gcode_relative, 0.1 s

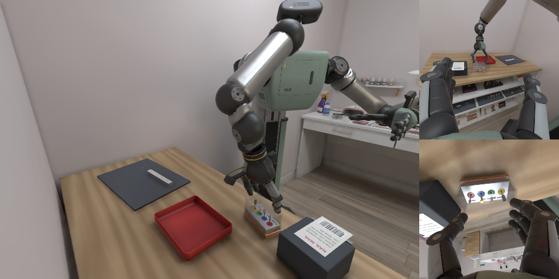R 536 -365 97, -11 33 -94, -99 -15 6, 78, tips 0 -50 145, 23 46 147, 0 46 147, -23 45 146. L 479 50 267, 0 -100 -7, -100 -1 5, 126, tips 0 76 145, 23 -74 147, 0 -74 147, -23 -74 147. Base. Camera 988 -640 453, -92 23 -33, 25 97 -1

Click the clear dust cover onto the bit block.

T1 G91 G1 X0.2 Y0.5 Z-0.8 A0.0 B0.0 C0.0 S69.8
T2 G91 G1 X-0.1 Y0.3 Z0.1
